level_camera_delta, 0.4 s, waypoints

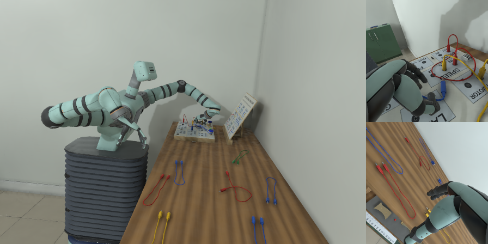R -177 352 1027, -2 99 -15, 100 1 -6, 81, tips 13 -10 103, 18 89 104, 3 90 105. L 164 477 1978, 9 83 55, 99 0 -16, 14, tips 14 -21 90, 14 -58 92, 5 -36 62. Base. Camera 543, 2 23 97, 100 -7 0

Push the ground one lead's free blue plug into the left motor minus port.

R500500500 L495502515496449499501t500500500i500500500m500500499 B500500500
